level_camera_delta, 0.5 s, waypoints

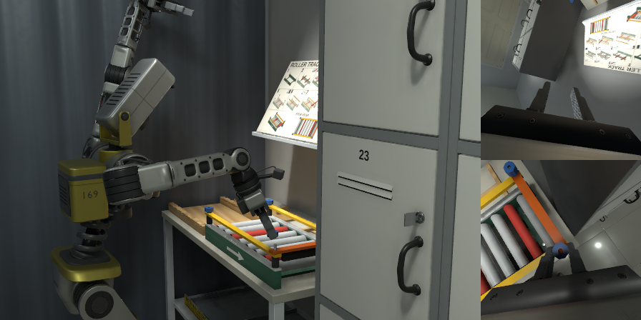R 76 401 1306, 43 90 3, 6 0 -100, 27. L -179 -206 1808, 79 28 -54, 52 13 84, 41. Camera 551, 0 16 99, 100 1 0

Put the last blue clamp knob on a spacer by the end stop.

R507512500500501500473 L500500500
